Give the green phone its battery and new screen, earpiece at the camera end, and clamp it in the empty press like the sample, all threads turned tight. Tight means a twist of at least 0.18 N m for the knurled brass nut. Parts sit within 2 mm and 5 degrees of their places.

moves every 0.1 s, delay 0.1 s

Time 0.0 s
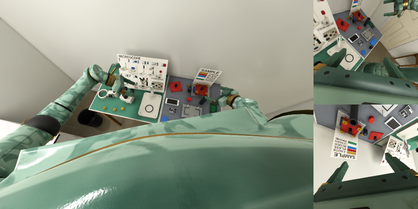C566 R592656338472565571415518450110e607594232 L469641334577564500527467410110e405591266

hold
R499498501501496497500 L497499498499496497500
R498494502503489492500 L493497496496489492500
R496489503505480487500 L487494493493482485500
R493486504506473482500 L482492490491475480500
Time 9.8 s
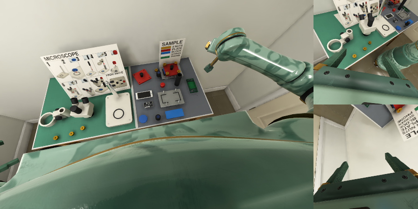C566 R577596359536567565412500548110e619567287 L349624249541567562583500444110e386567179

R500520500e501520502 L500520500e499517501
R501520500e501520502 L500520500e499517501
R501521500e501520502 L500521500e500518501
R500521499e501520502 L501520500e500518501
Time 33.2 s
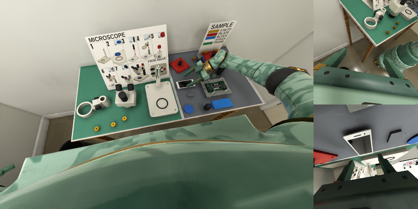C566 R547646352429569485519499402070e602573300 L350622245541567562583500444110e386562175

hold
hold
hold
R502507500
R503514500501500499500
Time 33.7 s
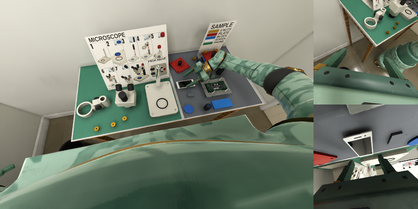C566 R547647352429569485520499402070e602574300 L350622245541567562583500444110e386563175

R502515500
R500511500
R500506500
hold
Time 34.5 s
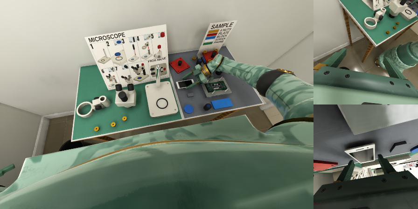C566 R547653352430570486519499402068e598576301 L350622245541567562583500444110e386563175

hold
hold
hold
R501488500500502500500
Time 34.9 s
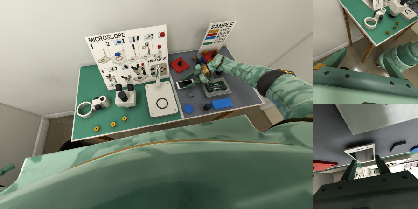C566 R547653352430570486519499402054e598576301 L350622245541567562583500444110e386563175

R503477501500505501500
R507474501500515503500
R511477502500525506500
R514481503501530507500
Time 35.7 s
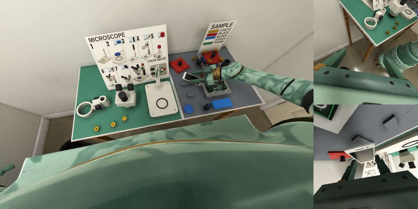C566 R556639354428560535456499410054e621570281 L350622245541567562583500444110e386563175

R519490503505532505500
R520489503505533505500
R519489503505532504500
R521491503505533503500
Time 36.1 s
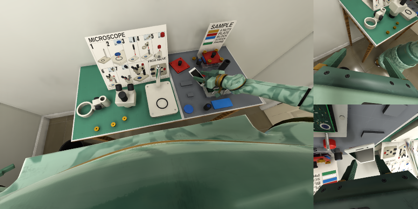C566 R564635356449552569419499441054e628564273 L350622245541567562583500444110e386563175

R523494501504533501500
R523496499502534500500
R523497499500534500500
R524499498498533500500
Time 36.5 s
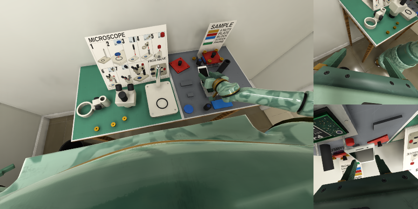C566 R575632356494549587400499493054e627567271 L350622245541567562583500444110e386563175

R523502496496533500500
R522503495495533500500
R522503495494533501500
R521504494494533502500
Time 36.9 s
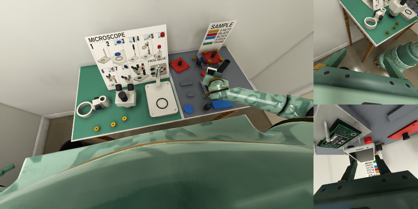C566 R583633353529554579406499535054e623575272 L350622245541567562583500444110e386563175

R520504493494533503500
R520504492495534504500
R519504492496533505500
R518505492496533505500
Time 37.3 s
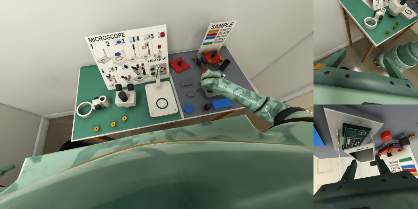C566 R592634350559562552434500575054e612587272 L350622245541567562583500444110e386563175

R517507491496532505500
R514515491497528505500
R511522493499522504500
R506522497499513502500
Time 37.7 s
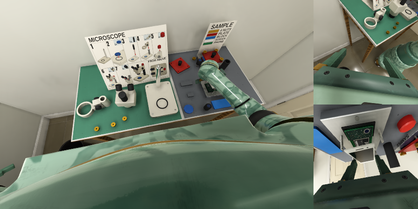C566 R599639347570569520473500596054e598598274 L350622245541567562583500444110e386563175

R502517499
R499509500
R500503500
hold
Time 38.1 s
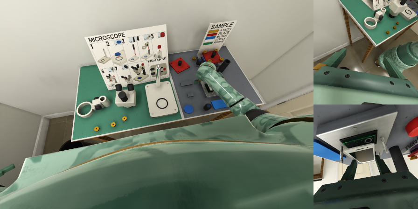C566 R600645346571569514480500598054e594599275 L350622245541567562583500444110e386563175

hold
hold
R500504501
R500507502
R500507502
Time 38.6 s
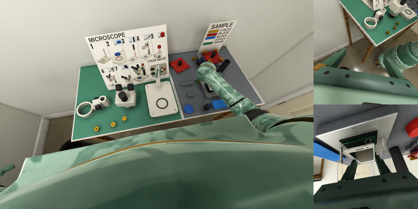C566 R600647347571569514480501598054e593599276 L350622245541567562583500444110e386563175

R500505500
hold
hold
R500500500
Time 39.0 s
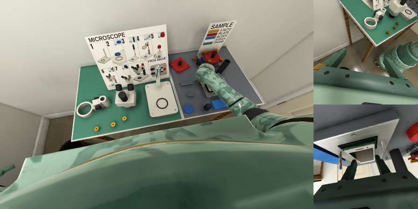C566 R600648347571569514480501598054e593599276 L350622245541567562583500444110e386563175

hold
hold
R500500500500500500510
R500500500500500500508
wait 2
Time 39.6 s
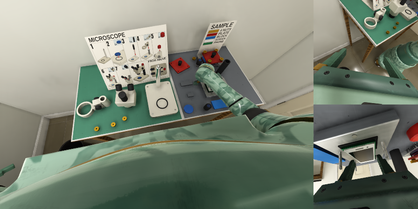C566 R600649347571569514480501598063e593599276 L350622245541567562583500444110e386563175

hold
hold
R501490498
R502481493500500501510
R505483478499500503500
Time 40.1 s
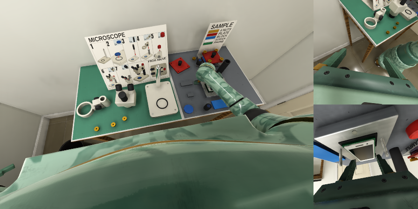C566 R600646346571569514480500598062e594599275 L350622245541567562583500444110e386563175

R508490462499501506500
R509497454499501507500
R510501453499501507500e523495458
R509504458499501506500
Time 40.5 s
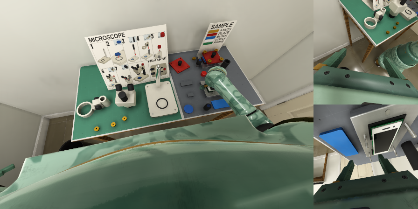C566 R603642330564576513480500598072e600600262 L350622245541567562583500444110e386563175

R507507467499501505500
R505510479
R502511491499500501500
R501507498
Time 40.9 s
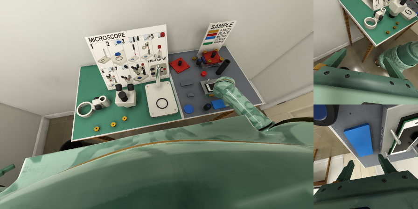C566 R605645318559580512481499598072e608597250 L350622245541567562583500444110e386563175

hold
R500500499
hold
R500500500
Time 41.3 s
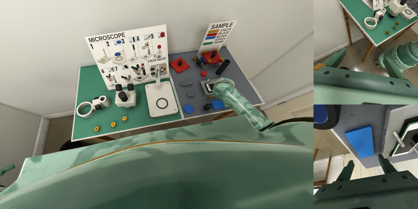C566 R605646318559580512481500598072e608596249 L350622245541567562583500444110e386563175

hold
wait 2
R499510501
R498519502499499500500
R498519502
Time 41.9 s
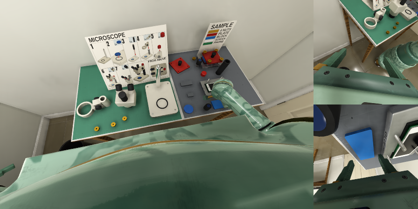C566 R605650318559580511481500598072e608597250 L350622245541567562583500444110e386563175

R499515501
R500508500
R500502499
hold
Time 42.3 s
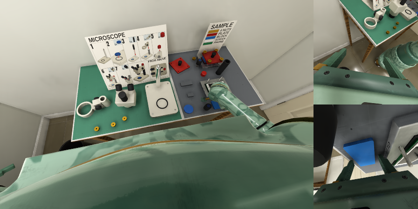C566 R605655318559580511480501598072e607597251 L350622245541567562583500444110e386563175

hold
R500500500500500500477
hold
hold
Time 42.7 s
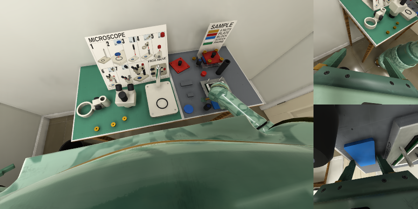C566 R605655318559580511480501598055e608597251 L350622245541567562583500444110e386563175

hold
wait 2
R500488500
R500475500
R501462499
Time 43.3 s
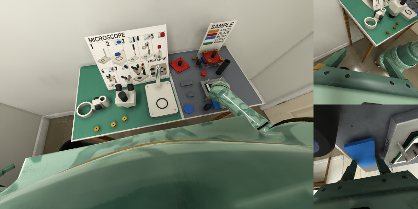C566 R605651318559580512480501598055e608597251 L350622245541567562583500444110e386563175

R500455502
R497467521
R494485541
R491495552
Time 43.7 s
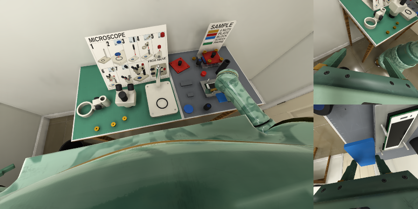C566 R604637325559580511480501598055e605599252 L350622245541567562583500444110e386563175

R490500551
R492508543
R495517531502499501500
R498519517
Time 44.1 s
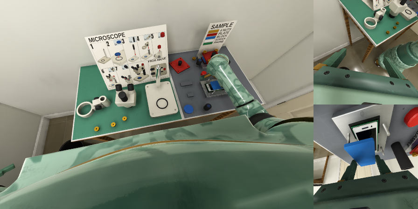C566 R600639344560580511481501598055e597599271 L350622245541567562583500444110e386563175

R499515505
R499508500
hold
hold
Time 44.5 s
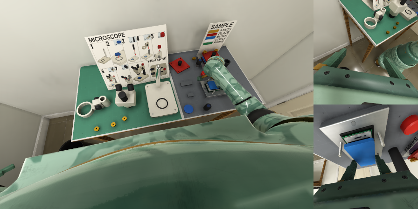C566 R600644347559580512480500598055e597598275 L350622245541567562583500444110e386563175

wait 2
R500505500499500500500
R499510500
R499509500
R500505500500500500500
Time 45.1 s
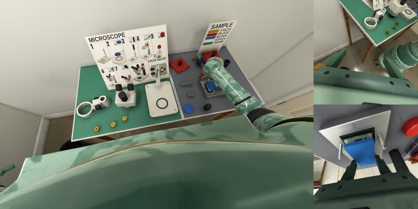C566 R600646347559580511480501598055e596598275 L350622245541567562583500444110e386563175

hold
hold
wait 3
R500500500500500500510
R500500500500500500508
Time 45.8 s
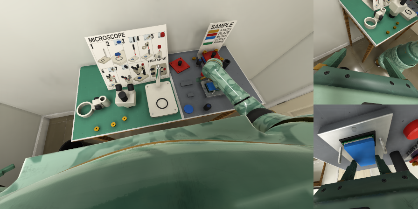C566 R600648347559580511480501598055e596598275 L350622245541567562583500444110e386563175

hold
hold
hold
hold
R500488500
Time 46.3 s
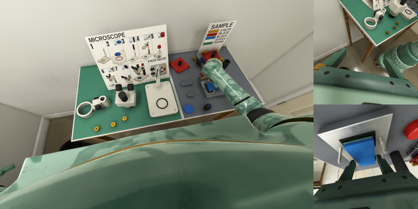C566 R600648347559580511480501598063e596598275 L350622245541567562583500444110e386563175

R497477503500497499487
R486474515501487498500
R474477527501478497500
R467486534501472496500
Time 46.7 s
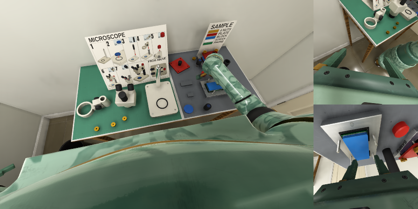C566 R595639352558579520467501594050e597597276 L350622245541567562583500444110e386563175

R463496537502470496500
R462500537503469497500
R462500536503469498500
R461500536504469498500
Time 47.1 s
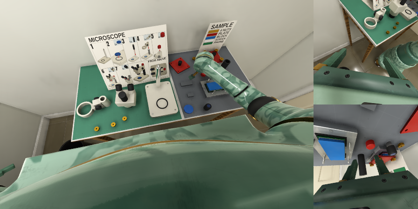C566 R577637369545575549426501567050e597591287 L350622245541567562583500444110e386563175

R460501535504468498500
R460501534504468499500
R459500534505468499500
R458500534505468500500
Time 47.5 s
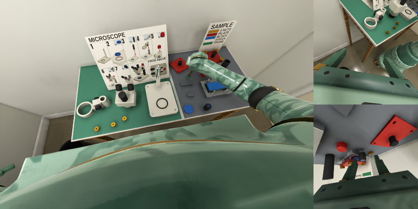C566 R562638382524571566405501532050e597587292 L350622245541567562583500444110e386563175

R459500533504469500500
R464501528504473501500
R470503522503477501500
R482508514502485501500
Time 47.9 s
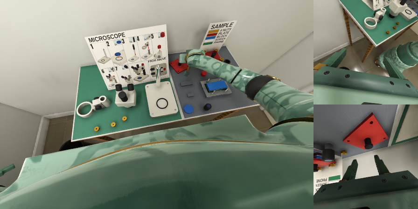C566 R546639395493567574400501490050e593582299 L350622245541567562583500444110e386563175

R492510507501493501500
R498507501
hold
hold
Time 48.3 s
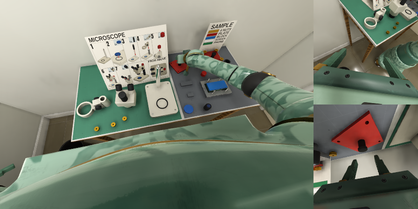C566 R542642398485566574402500480050e589581302 L350622245541567562583500444110e386563175

R500500500
hold
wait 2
R501510500
R502520500499500499500
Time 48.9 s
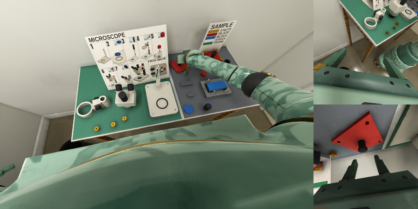C566 R542642398485566574402500481050e589581302 L350622245541567562583500444110e386563175

R501522499
R500516500500500500500
R500509499
hold
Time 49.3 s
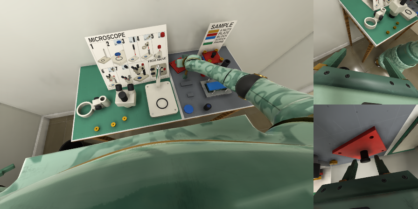C566 R542651398486566573402500480050e585584302 L350622245541567562583500444110e386563175

hold
R501499500
R501499500500500500460
R501499500500500500460
R500500500500500500470
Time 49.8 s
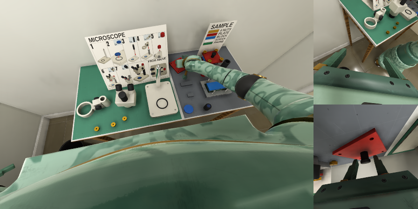C566 R542651398486566573402500480029e585584302 L350622245541567562583500444110e386563175

hold
hold
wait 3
R500488500
R500475500
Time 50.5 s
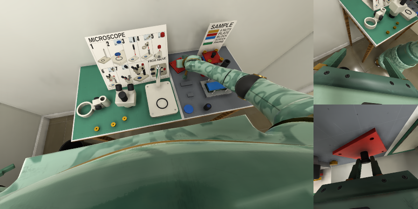C566 R542650398486567573402500480027e585584302 L350622245541567562583500444110e386563175

R501459500
R504451497
R514458485500503500500
R525471473501505501500
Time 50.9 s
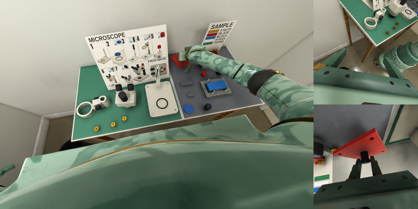C566 R544634396486567573402501481027e593578302 L350622245541567562583500444110e386563175

R533486464501506501500
R537495460500507500500
R538499458500508500500
R537500458501508500500
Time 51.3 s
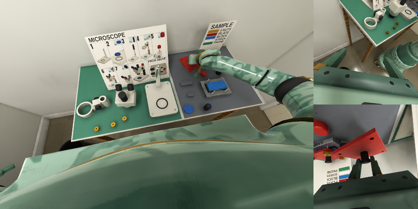C566 R558629381493567574400500491027e609575292 L350622245541567562583500444110e386563175

R538500458501508500500
R538500458500507500500
R538500458500508500500
R537500458500508500500
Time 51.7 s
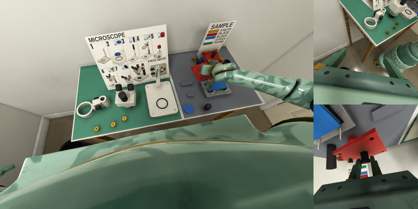C566 R576629360503567575400500504027e626565276 L350622245541567562583500444110e386563175

R537500458500507500500
R537500459500507500500
R532502463500507500500
R526504470500506500500
